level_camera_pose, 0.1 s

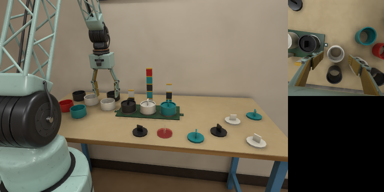R -240 409 1009, 0 100 0, -98 0 18, 110. Base. Camera 1289, -1 39 92, 100 3 0
R440602502500600500402500518110 B500500500

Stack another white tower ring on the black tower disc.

R440606502
